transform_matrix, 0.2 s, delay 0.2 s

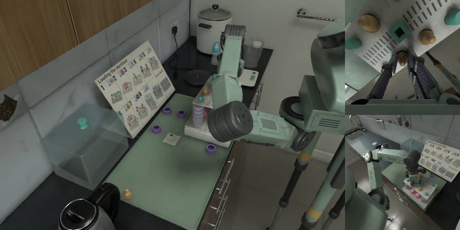R 475 -134 1069, 0 0 -100, -80 -61 0, 22. Base. Camera 461 786 1701, 20 -75 -64, -97 -24 -2
matrix: 0.606 -0.795 -0.002 0.475 -0.795 -0.606 -0.001 -0.134 -0.001 0.003 -1.000 1.069; gripper: 0.022
base: 0.000 0.000 0.000

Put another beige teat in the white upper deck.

matrix: 0.607 -0.795 -0.002 0.475 -0.795 -0.607 -0.001 -0.134 -0.001 0.002 -1.000 1.069; gripper: 0.049
